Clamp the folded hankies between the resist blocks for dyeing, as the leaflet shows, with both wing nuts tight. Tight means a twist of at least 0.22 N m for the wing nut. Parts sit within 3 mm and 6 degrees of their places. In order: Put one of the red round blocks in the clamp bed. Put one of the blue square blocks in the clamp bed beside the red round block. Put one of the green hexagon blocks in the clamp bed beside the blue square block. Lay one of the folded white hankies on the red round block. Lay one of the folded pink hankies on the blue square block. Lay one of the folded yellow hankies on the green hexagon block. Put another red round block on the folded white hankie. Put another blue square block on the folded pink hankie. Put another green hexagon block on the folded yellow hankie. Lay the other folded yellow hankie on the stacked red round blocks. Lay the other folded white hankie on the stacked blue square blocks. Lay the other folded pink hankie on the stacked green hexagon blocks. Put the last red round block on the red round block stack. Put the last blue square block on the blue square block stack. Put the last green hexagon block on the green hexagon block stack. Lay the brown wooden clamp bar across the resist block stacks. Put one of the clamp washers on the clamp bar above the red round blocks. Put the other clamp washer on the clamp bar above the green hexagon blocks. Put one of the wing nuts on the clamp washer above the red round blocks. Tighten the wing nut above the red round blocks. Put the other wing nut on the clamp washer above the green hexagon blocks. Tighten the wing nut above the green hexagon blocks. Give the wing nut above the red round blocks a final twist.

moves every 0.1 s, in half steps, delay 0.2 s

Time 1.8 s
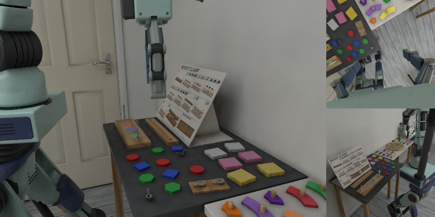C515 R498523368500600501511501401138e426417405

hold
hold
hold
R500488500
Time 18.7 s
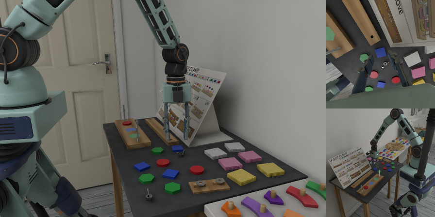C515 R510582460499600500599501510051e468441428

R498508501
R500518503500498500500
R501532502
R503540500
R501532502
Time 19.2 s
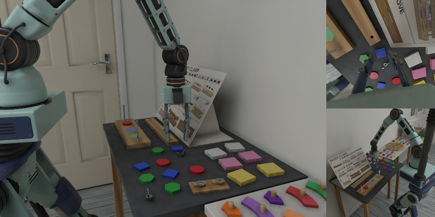C515 R510584461499600500599501511051e469443429

R498520501
R500510500502500499500
hold
hold
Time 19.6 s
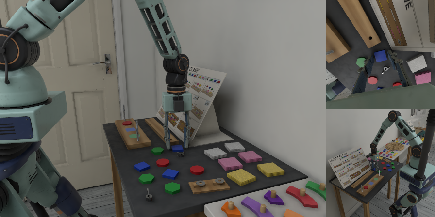C515 R510590461499600500599501511051e472447431

R498500501
R500500500500500500480
R500500500
hold
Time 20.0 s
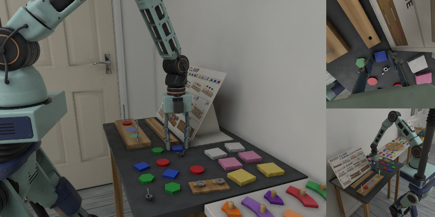C515 R510591461500600500599500511051e472447431

hold
hold
hold
R500494500500500500493
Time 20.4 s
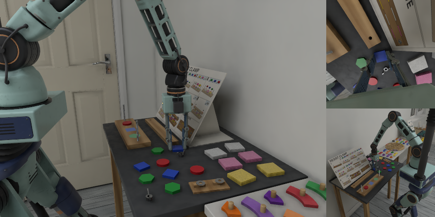C515 R510591461500600500599500511038e472447431

R500482500500500500504
R490468507500498500500
R474458522500496500500
R455460543500492500500
R435474561498490501500
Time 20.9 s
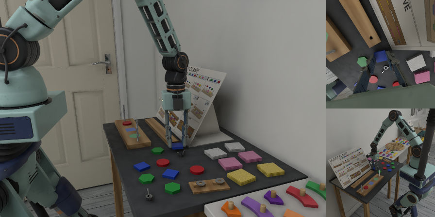C515 R509587461500600501599500511038e470445430

R424486569498490501500
R421490571500490500500
R421492571500490500500
R418492574501490502500
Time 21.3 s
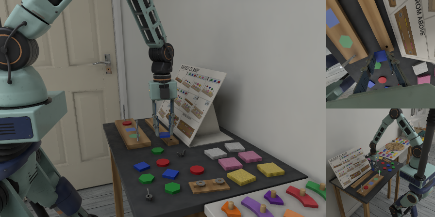C515 R496581473500600500598500518038e462438437

R418492574501490502500
R419492572501488502500
R424496569500490500500
R431500564500490500500
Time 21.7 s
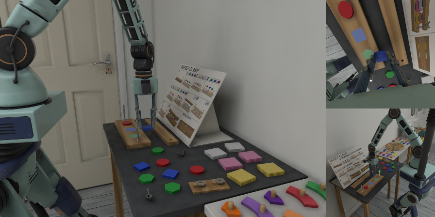C515 R479579488500600500597500525038e455435447

R445506551501492502500
R467512529501496502500
R487512512
hold
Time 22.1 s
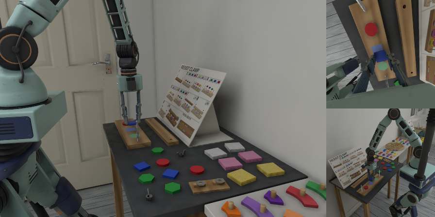C515 R464579501500600500595500532038e448435456

R500500500500498500500
hold
hold
R500510500
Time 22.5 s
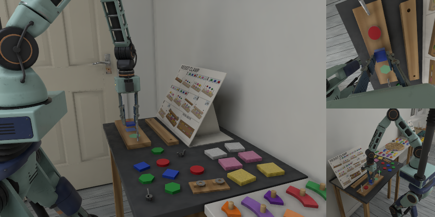C515 R462581503500600500594500533038e448436458

R498520501
R500524503
R500522503
R500516500
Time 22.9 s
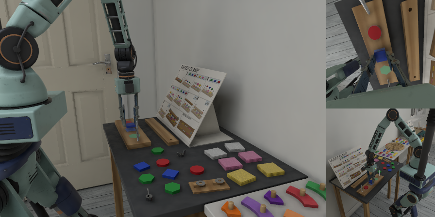C515 R462583503500600500594500533038e449437459

R500506500502500499515
R500502500500500500509
hold
R500500500
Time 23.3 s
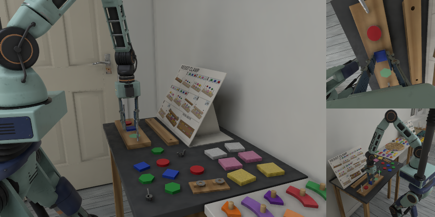C515 R462586503500600500594500533039e450439461

R499496498
R499486498
R502472499500500500507
R505448494500498500500
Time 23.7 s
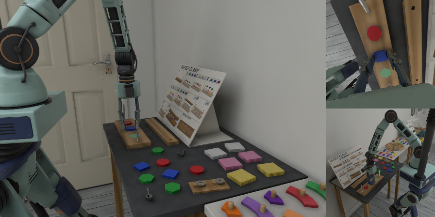C515 R462586503500600500594500533047e450439461

R511426484500496500500
R524422462500494500500
R539432439500492500500
R550454420498492501500
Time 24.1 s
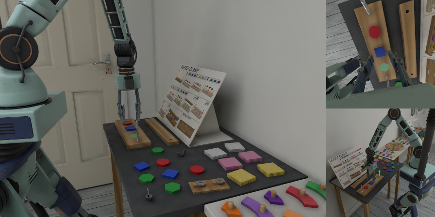C515 R463575502500600500594500535054e447433454

R554472412498494501500
R558482410498494501500
R559484409498492501500
R558488407498492501500
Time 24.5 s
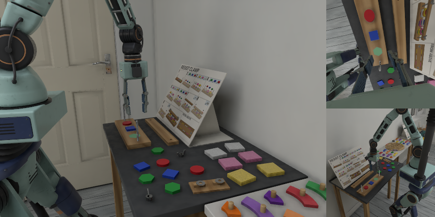C515 R473564486500600500592500540054e445426438

R556498408500494500500
R552528419500494500500
R544558435499492498500
R527576460497494500500
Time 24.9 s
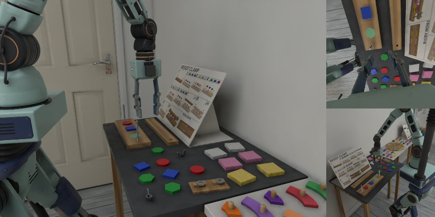C515 R486562466499600501589500545054e446424426

R511580482499494498500
R504564495499496498500
R500538500499498498500
R498516501
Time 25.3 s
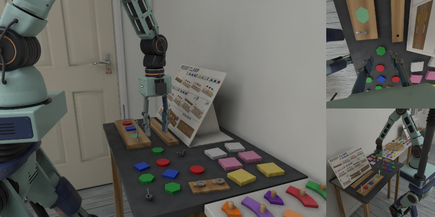C515 R492577457499600500587501549054e458432425

hold
R500500500
hold
hold
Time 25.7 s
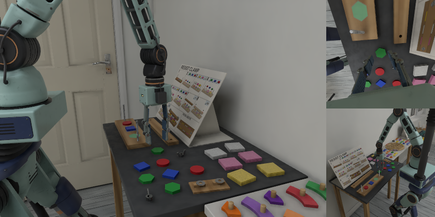C515 R492582457499600500587500550054e461435427

R500508500
R501520502500502500500
R501532502500504500500
R501538502
R500530500500502500500
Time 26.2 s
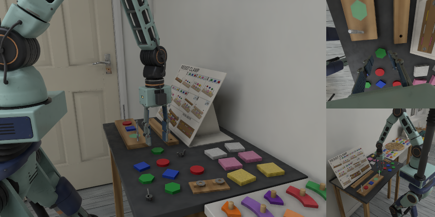C515 R492584457500600500587500549054e462436428

R500518500
R500510500
hold
R500502500
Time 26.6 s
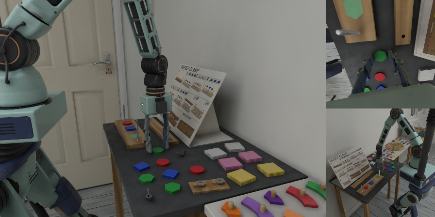C515 R492590457499600500588501548054e466440431

hold
R500500500500500500480
hold
hold
hold
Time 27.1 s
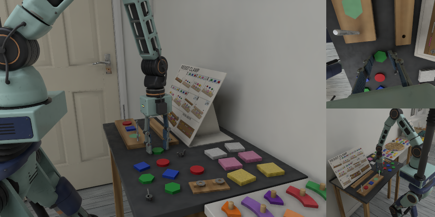C515 R492591457499600500588501548054e467441431

hold
hold
R500494500500500500493
R499480498500500500504
R498458504500502500500
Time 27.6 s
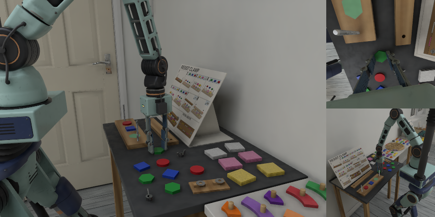C515 R493591457499600500588501548039e467441431

R501436514500504500500
R498420534500506500500
R489418556501508502500
R475432573501508502500
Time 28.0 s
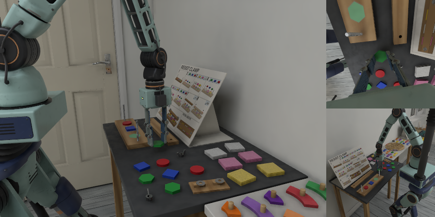C515 R492582458500600500588500547039e461435428

R458454584500508500500
R440480584500508500500
R424508572500510500500
R424536552501508502500
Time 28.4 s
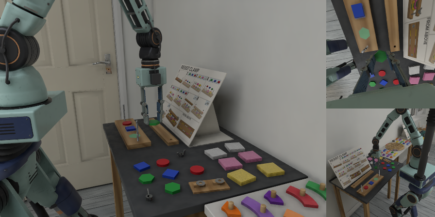C515 R487568472500600500591500541039e451428432

R435556531501508502500
R455558516
R476544508500504500500
R491524502
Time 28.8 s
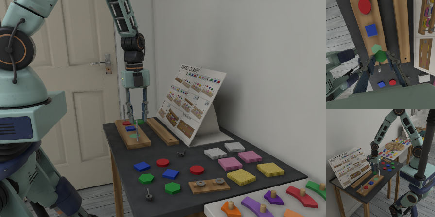C515 R472574484500600500594500535039e449429443

R497510500
hold
hold
hold
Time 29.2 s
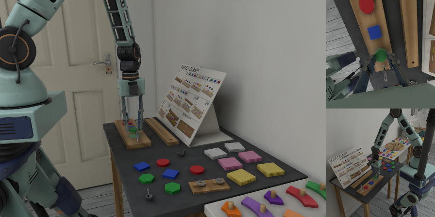C515 R468581485500600500594500533039e450432448

R501510502
R501518502503500500500
R501524502
R502522499
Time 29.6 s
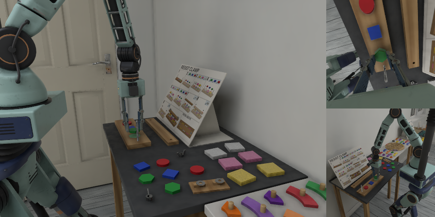C515 R468582485500600500594500534039e451433449

R501514502
R501506502500500500515
R500502500500500500509
hold
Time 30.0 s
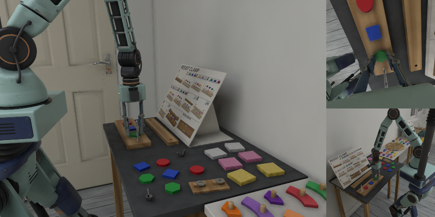C515 R469586485500600501594500533039e453436451

hold
R500496500
R500486500
R502472499500500500522
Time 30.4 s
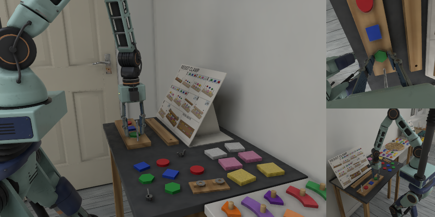C515 R469586485500600501594500533048e453436451

R503446498
R506424495
R522410489
R541414477498498501500e462464446
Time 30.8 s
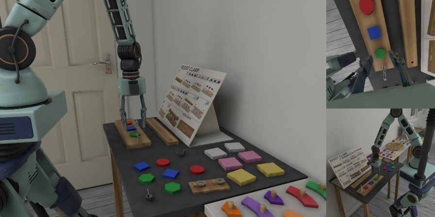C515 R469577485500600501594500533065e450432446

R567440465e487482455
R585472457
R596498451498498501500
R596512448
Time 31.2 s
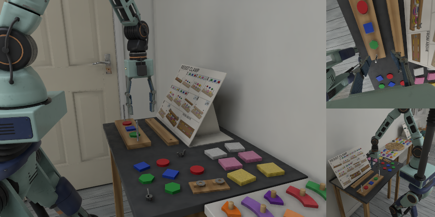C515 R480562479500600501594500534070e444425435

R596516448
R596516448
R597516450500498497500
R597516450
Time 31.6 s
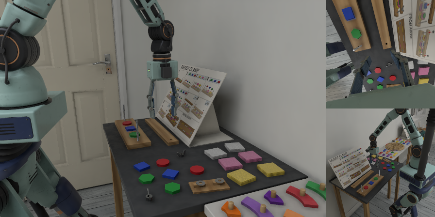C515 R501564469499600500594501535070e454430429

R595516450499498498500
R595518450
R594522452
R591530452502498499500
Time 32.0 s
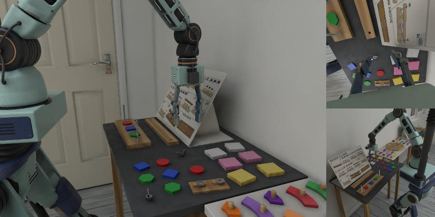C515 R522567458499600500593501537070e465438424

R574546462
R554556472499498498500
R528550487
R508534497
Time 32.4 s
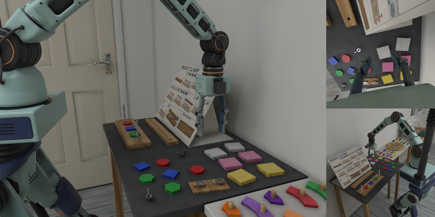C515 R540576449498600501593501538070e476451419

R500516500
R500504500500500497500
hold
hold
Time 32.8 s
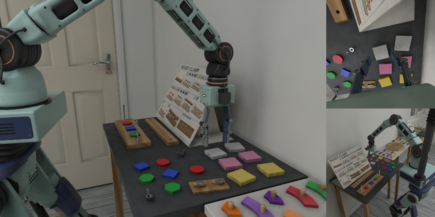C515 R542582448499600500592501538070e480457419

hold
R500510503
R500520503
R501534504
R502540503
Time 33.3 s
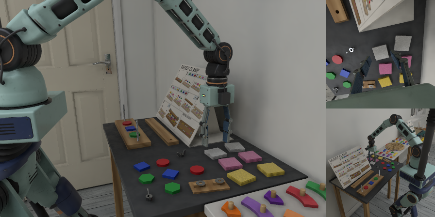C515 R542582448500600500592500538070e480457419

R501532502
R500518500
R499508498
R500504500
